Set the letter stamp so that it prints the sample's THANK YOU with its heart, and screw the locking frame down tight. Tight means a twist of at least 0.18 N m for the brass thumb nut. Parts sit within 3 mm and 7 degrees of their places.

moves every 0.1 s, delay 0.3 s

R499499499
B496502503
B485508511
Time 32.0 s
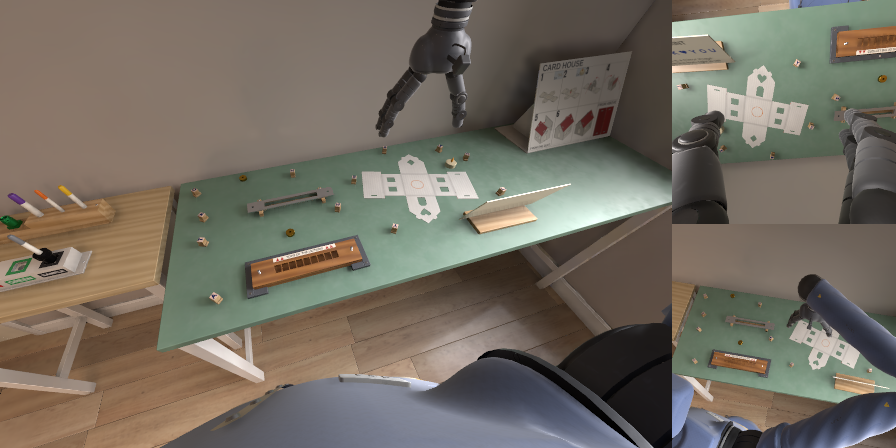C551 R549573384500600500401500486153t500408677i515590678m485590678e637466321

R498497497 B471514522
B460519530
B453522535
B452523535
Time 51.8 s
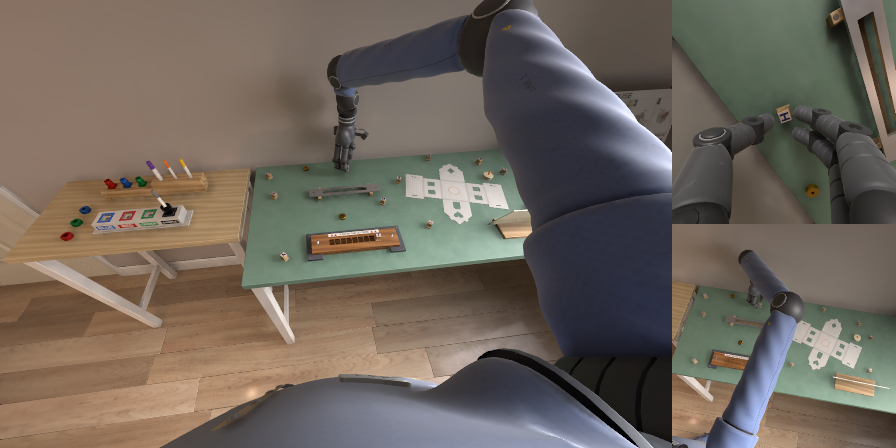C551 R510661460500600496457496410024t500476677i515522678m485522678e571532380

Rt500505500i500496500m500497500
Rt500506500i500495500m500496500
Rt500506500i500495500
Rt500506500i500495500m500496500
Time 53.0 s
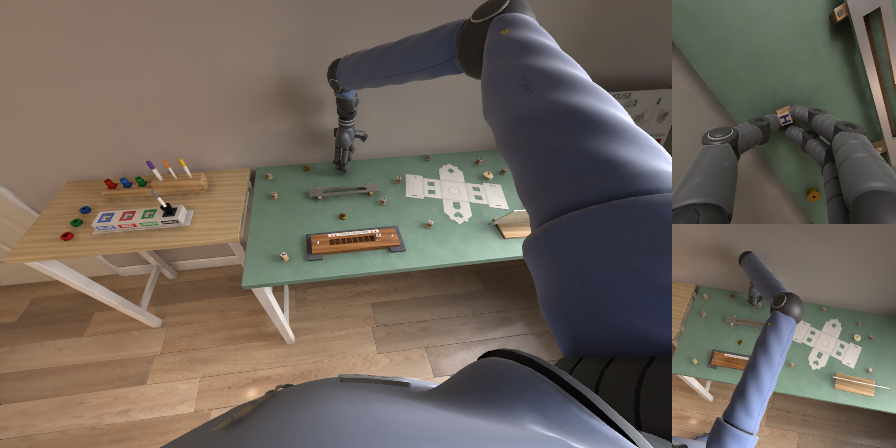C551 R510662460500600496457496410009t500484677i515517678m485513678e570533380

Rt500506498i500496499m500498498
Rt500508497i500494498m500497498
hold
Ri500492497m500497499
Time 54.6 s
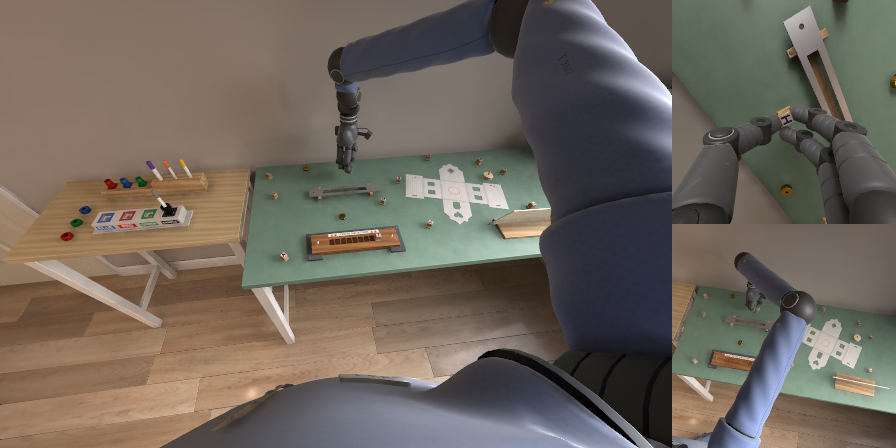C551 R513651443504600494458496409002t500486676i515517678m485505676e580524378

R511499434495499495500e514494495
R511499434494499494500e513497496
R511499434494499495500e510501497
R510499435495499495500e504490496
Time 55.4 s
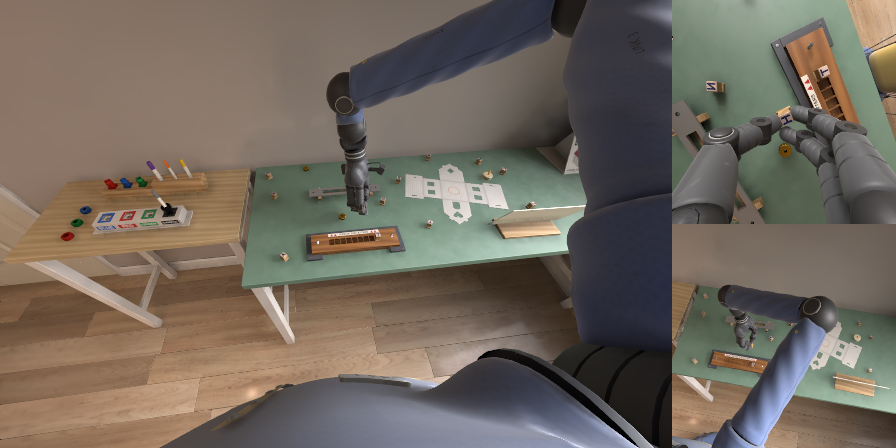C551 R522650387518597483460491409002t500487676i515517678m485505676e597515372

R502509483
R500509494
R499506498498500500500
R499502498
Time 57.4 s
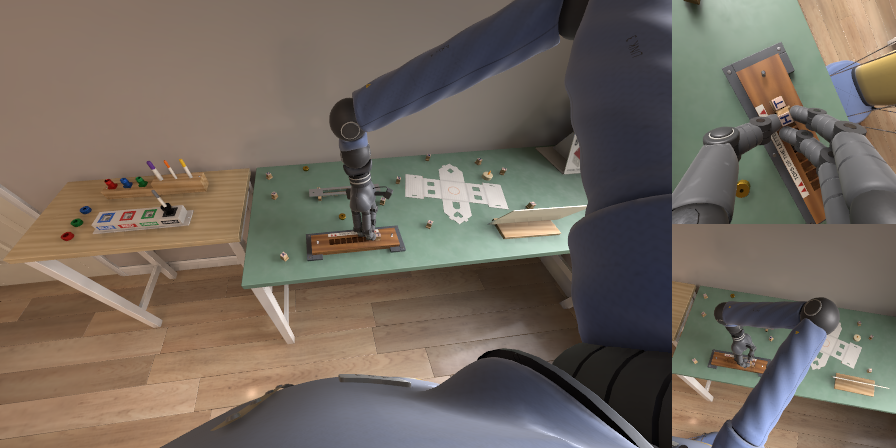C551 R527656369521595479461488409002t500486676i515516678m485505676e598515372

R498500500
R498499501
R497499501
R498499500501500501500
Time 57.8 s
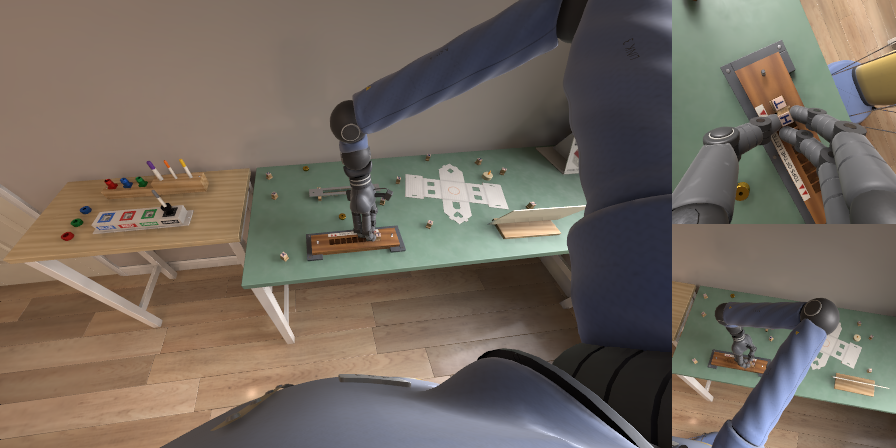C551 R527657369521595479461488409002t500486676i515516678m485505676e598517372

R500499499503500504500
R502499497504500507500
R503499496505500509500
R503500496506500509500
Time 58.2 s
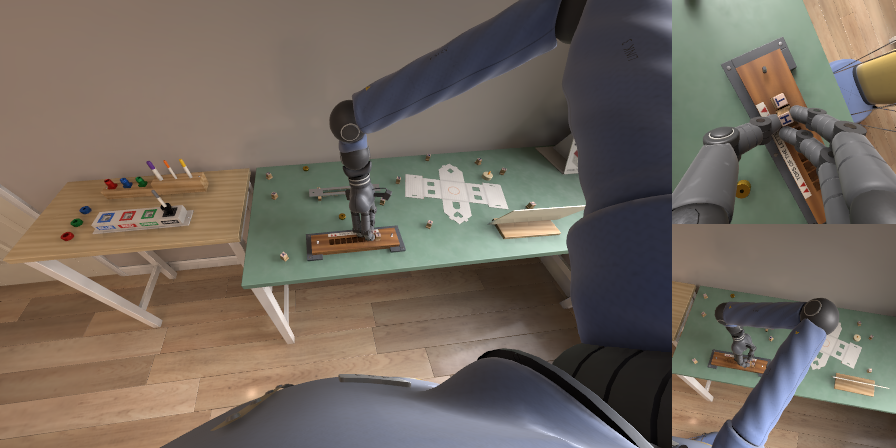C551 R526658370520596480461489409002t500486676i515516678m485505676e598517372

R502501496506500509500
R502501497505500509500e533506486
R502500498503500506500
R501500498502500504500
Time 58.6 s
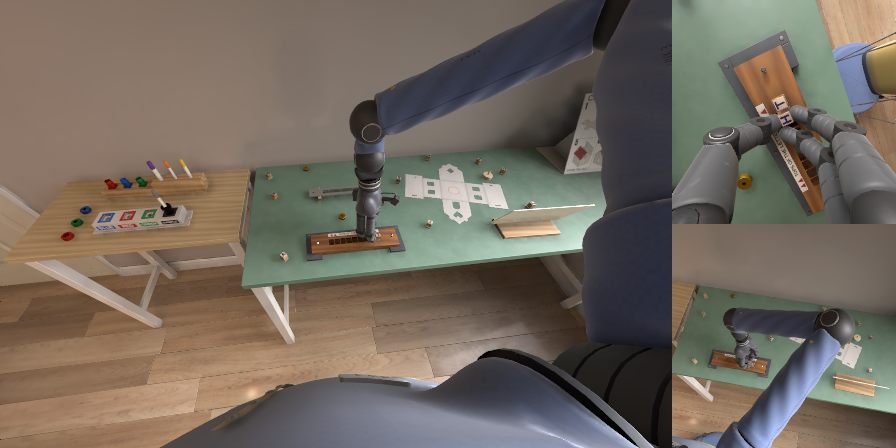C551 R527658369508599487462491408002t500486676i515516678m485505676e611518368

hold
hold
hold
Rt500502499i500496498
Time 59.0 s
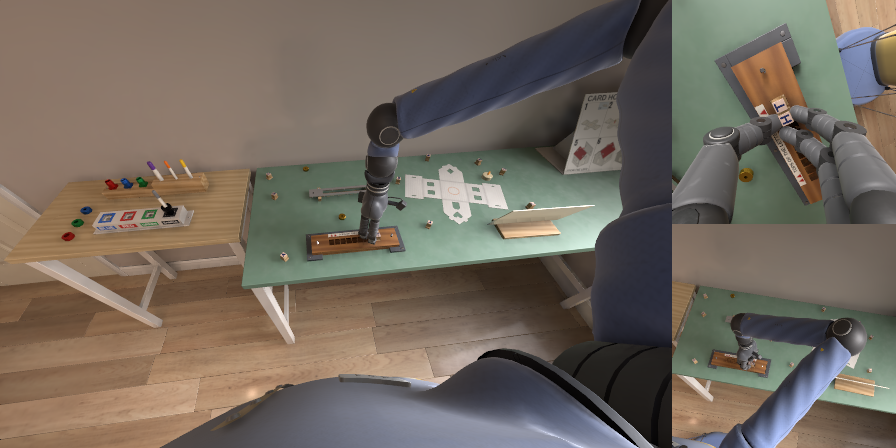C551 R528659369499600492463492407002t500486676i515516678m485505676e621520363

Rt500499500i500501500
Rt500498500i500501500m500502500
Rt500497500i500502500m500504500
Rt500495500i500503499m500505500
Rt500490501i500508500m500513501
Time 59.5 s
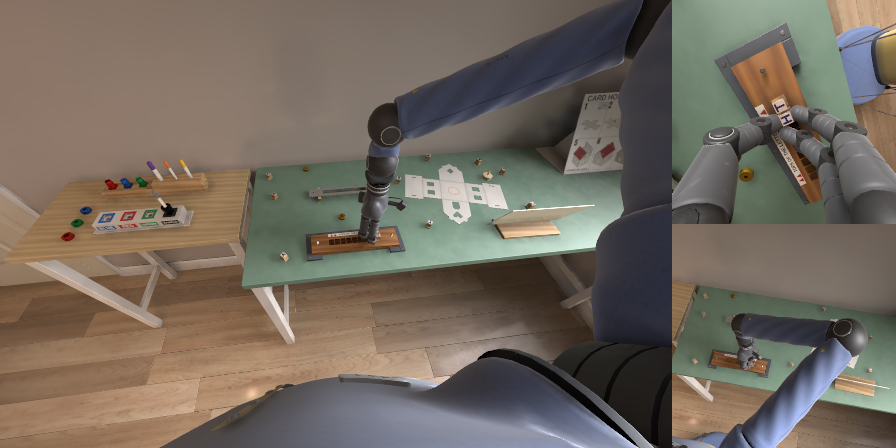C551 R528659369499600492463492407003t500486676i515518678m485505676e622520363

Rt500489501i500507500m500513502
Rt500489502i500502501m500511502
Rt500491501i500498500m500506501
Rt500493502
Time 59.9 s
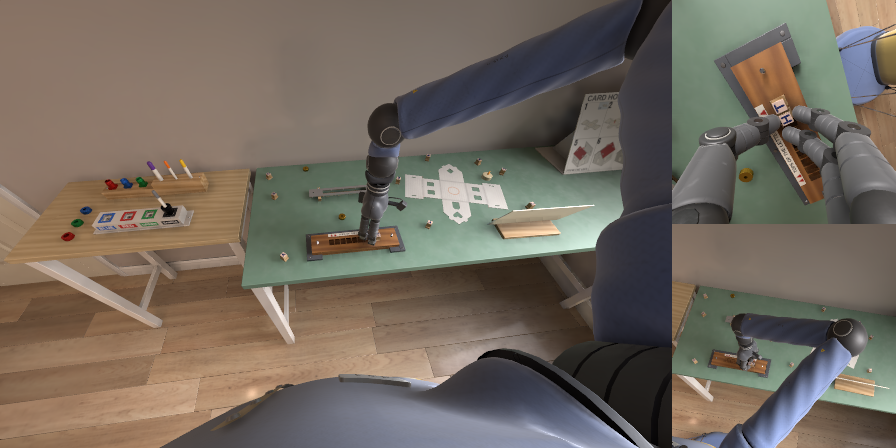C551 R528659369499600492463492407011t500483675i515521678m485510676e622520363

R499499499
R499497499
R495491498500499500500
R488483496500496500500t500499501
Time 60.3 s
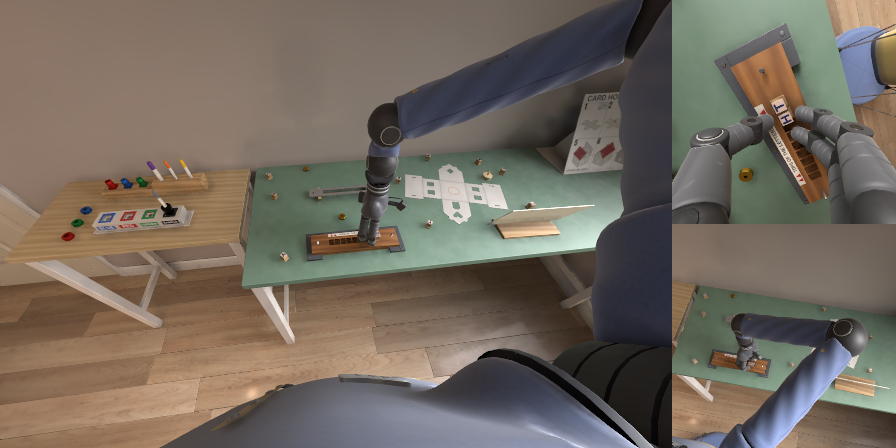C551 R528659369499600492463492407025t500475676i515523678m485521678e622520363

R473479492500490500500t500504500
R455480488501484500500t500505499m500501500e457483515
R443486486501480499500
R436493484501477499500
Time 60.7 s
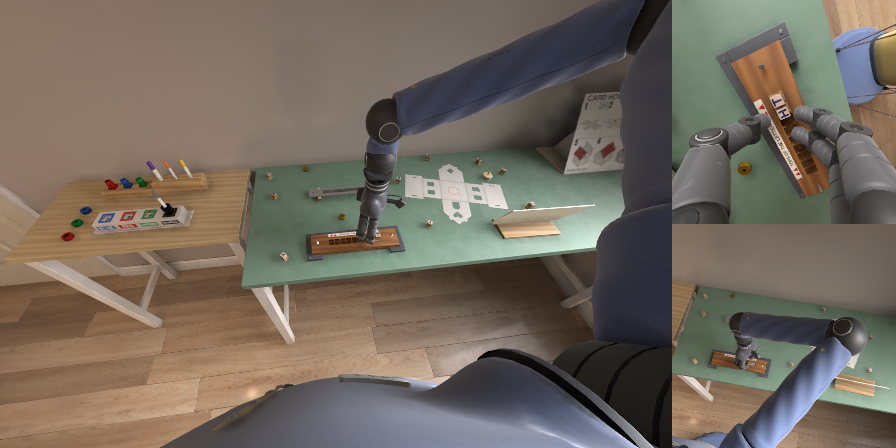C551 R526655368499600492465492406029t500471678i515523678m485522678e620518363

R435498483501476500500e431496519
R436499482501476501500e433498515
R435500482501476501500e434500512
R436505483501476501500e431503508
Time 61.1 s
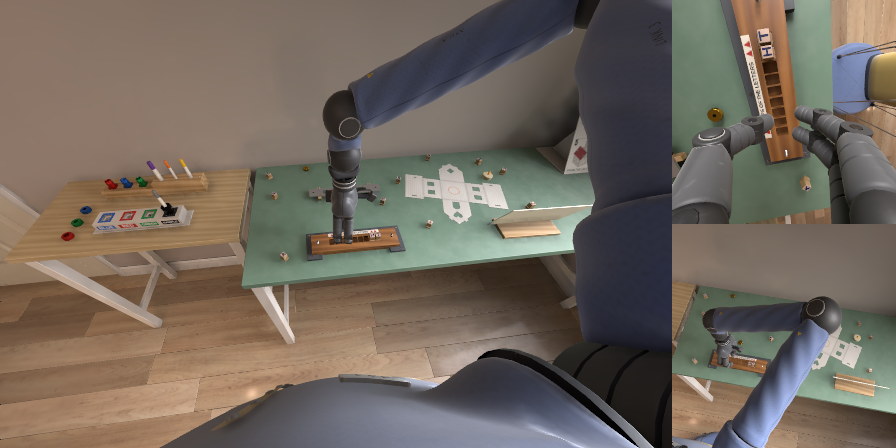C551 R503649363503600494494494400025t500475677i515523678m485522678e595512372

R439508483500478501500e437506505
R447510485500481501500e446508502
R463508490501487502500e463507500
R481504495501493502500
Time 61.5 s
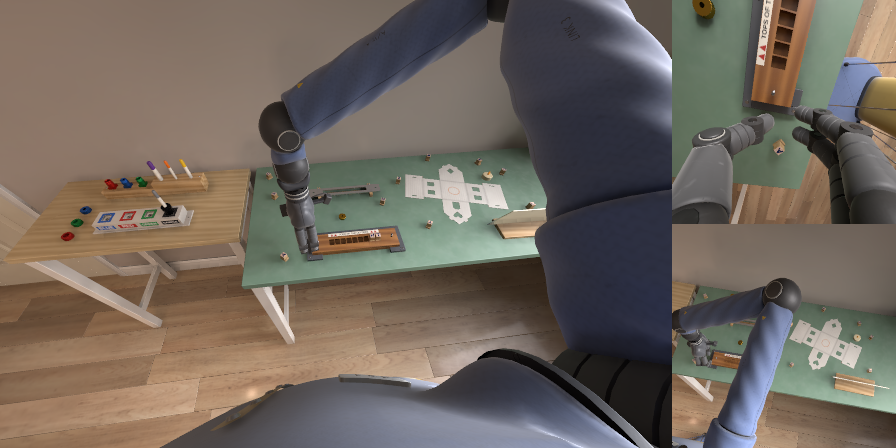C551 R475650355504600496531495405025t500475677i515523678m485523678e563511377

R493501497500497501500
R498500498
R498499499
hold
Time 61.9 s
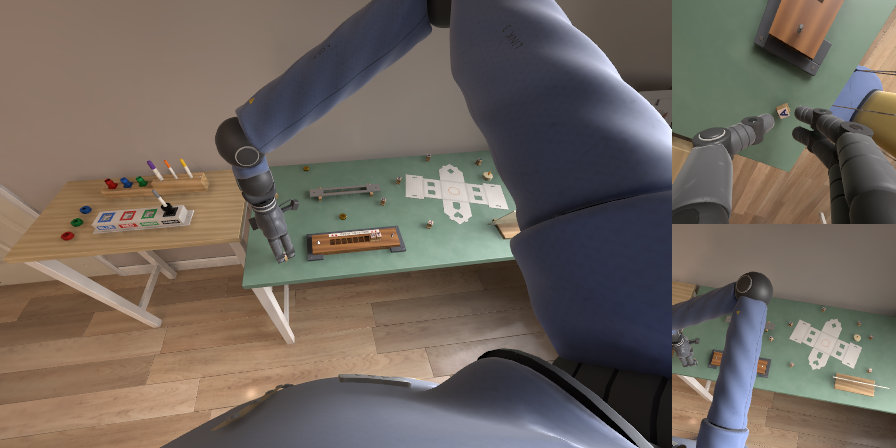C551 R459654351504600497550496414025t500475677i515523678m485523678e545513377

hold
hold
R500500499501499500500
R499503499
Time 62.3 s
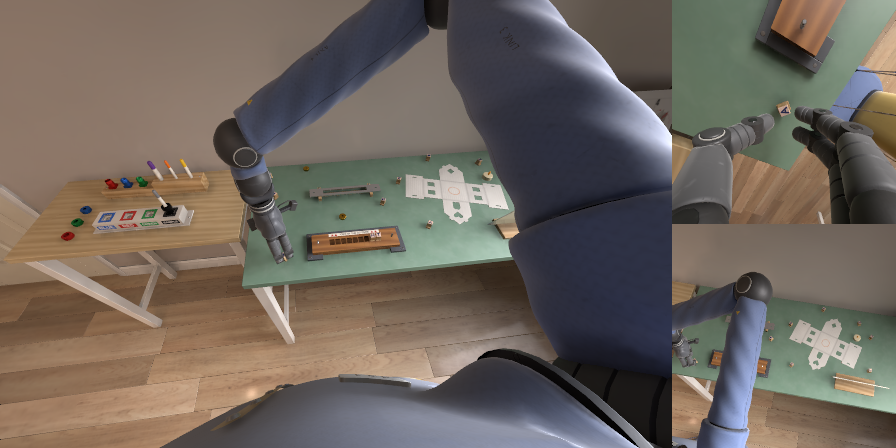C551 R457654351504600497551496414025t500475677i515523678m485523678e544513377

R499506498500498500500
R499509498
R499512499500499500500
R499512499500499500500
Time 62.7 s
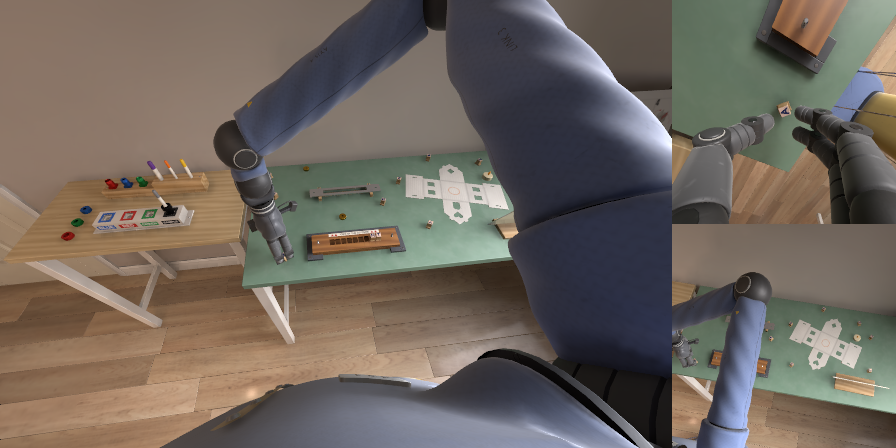C551 R457655351504600498552496415025t500475677i515523678m485523678e544513377

R500510499
R500506499
R499503499
hold
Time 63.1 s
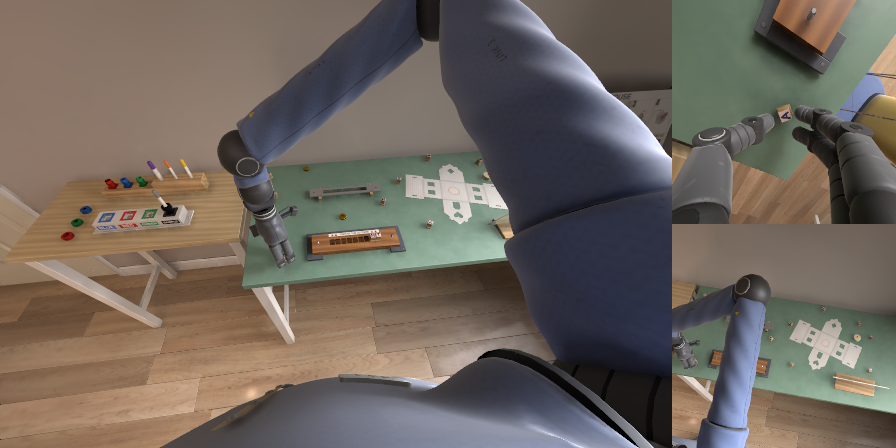C551 R457661350504600497553496416025t500475677i515523678m485523678e543517378

hold
R500499499t500504500i500496500m500497500
Rt500505500i500495500m500496500
Rt500505500i500495500m500496500
Rt500505500i500495500m500496500
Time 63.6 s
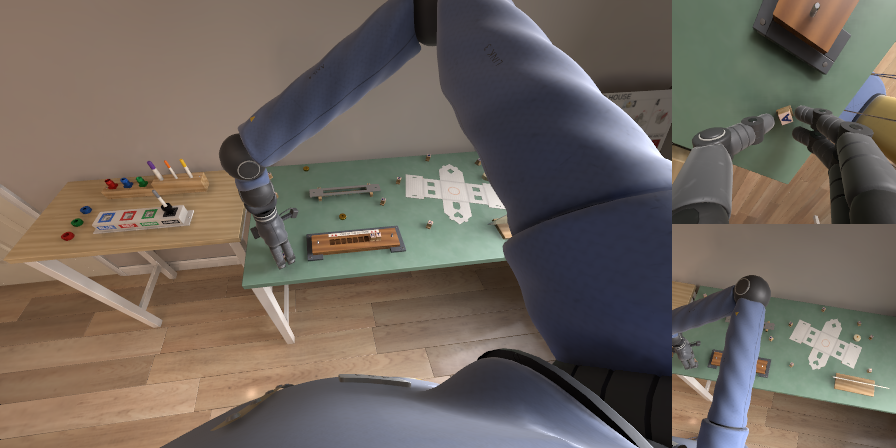C551 R457662350504600497554496416025t500475677i515523678m485523678e542519378

Rt500505500i500495500m500496500
Rt500505500i500495500m500496500
Rt500501500i500499500m500496500
Rm500496500
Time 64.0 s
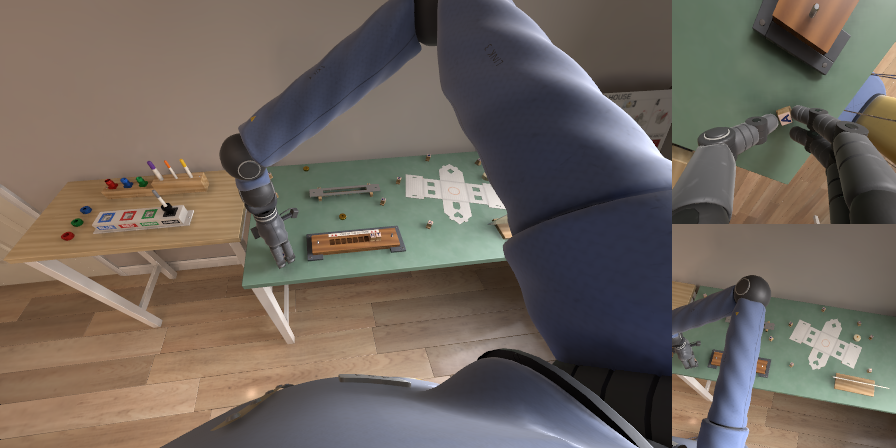C551 R457662350504600497553496416015t500481677i515518678m485518678e542519378

Rt500499499m500496500
Rm500496500
Rm500496500
Rm500496500
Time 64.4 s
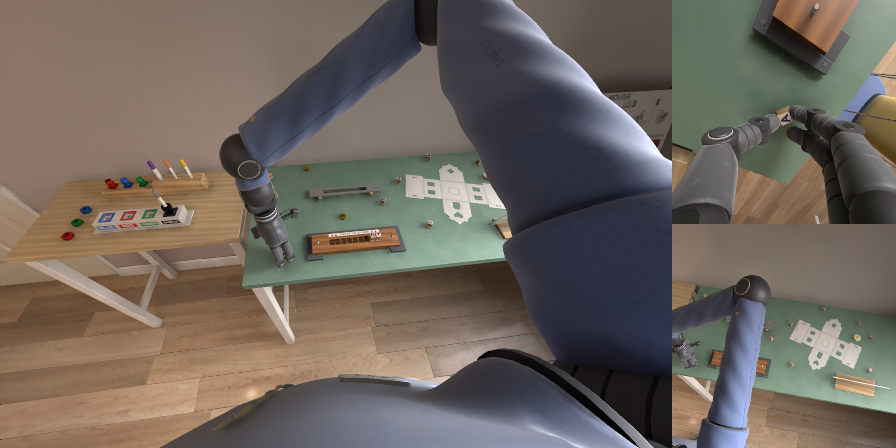C551 R457662350504600497553496416010t500483677i515516679m485514678e542519378

Rt500502500i500497499m500500499
Rt500505499i500495498m500499499
Rt500508497i500493497m500497498
hold
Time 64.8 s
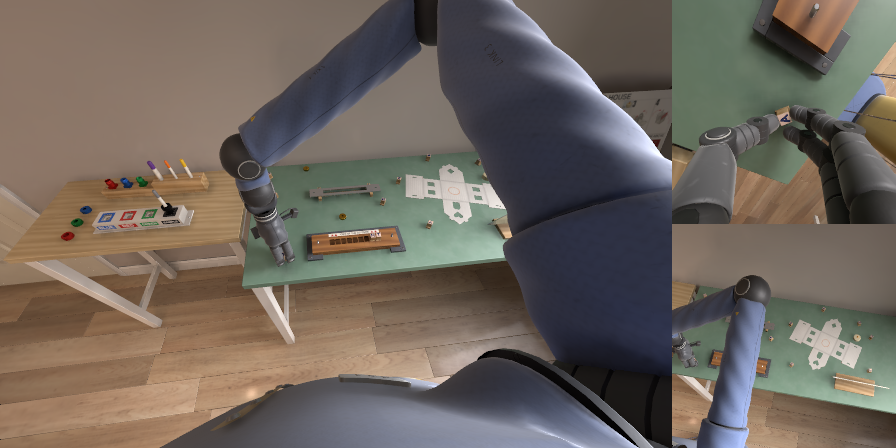C551 R457662350504600497553496416008t500482676i515516679m485509678e542519378

Ri500492498m500497499
hold
hold
R499497499
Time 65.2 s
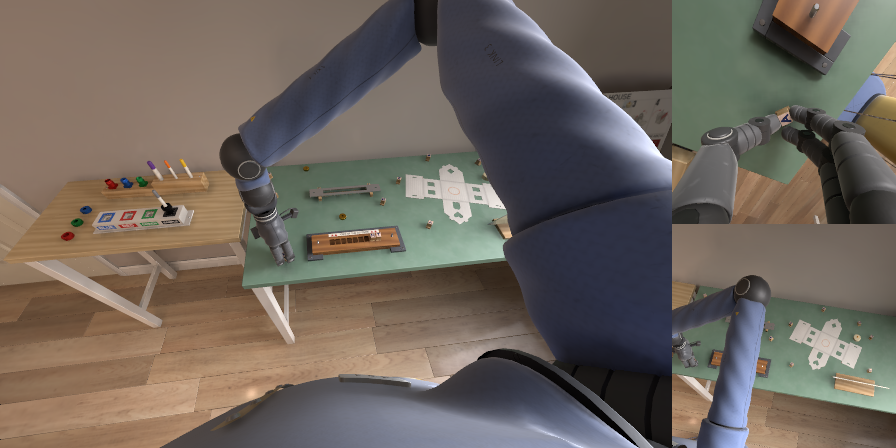C551 R457662350504600497553496416004t500485676i515515678m485507676e542519378

R501493499
R507486501501503499500
R516480503501507498500
R531477508501514495500e524482497
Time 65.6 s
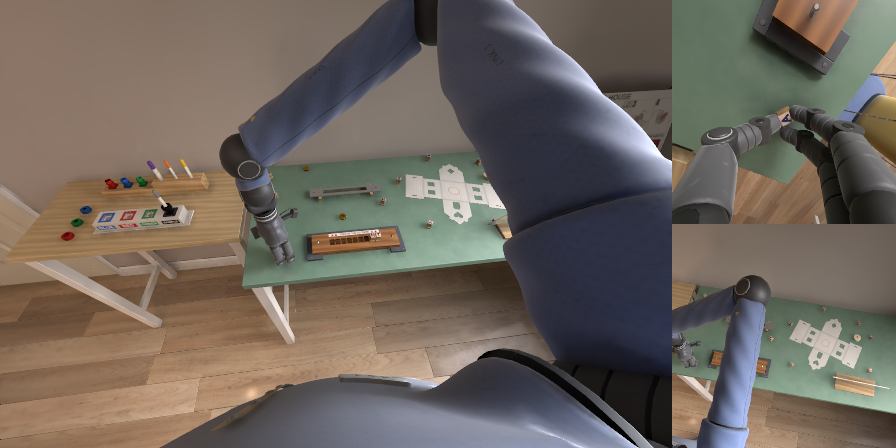C551 R457662350504600497553496416003t500485676i515516679m485505676e542519378

R547478513501521493500e535482497
R557485516500525492500e544490498
R563492517499527491500e547496498
R563497517499528490500e544498497
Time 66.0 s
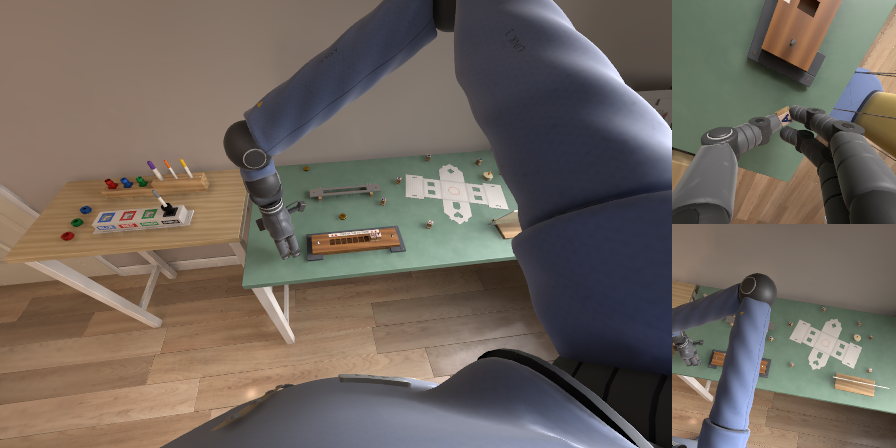C551 R466654353507600498543495410003t500485676i515515679m485505676e549513377

R563499518498528490500e546502496
R562500518497527491500e548505495
R558500516497525492500e545507494
R546502512497520493500i500491496m500499500e534508495
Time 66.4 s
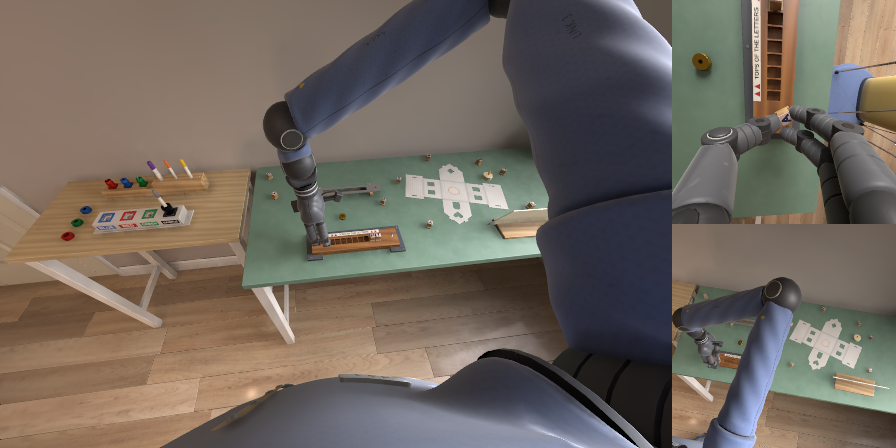C551 R492650360517598493504492400003t500485676i515515679m485505676e569509376

R530506508498513495500e521508497
R515508504499507497500
R505508500
R500506499
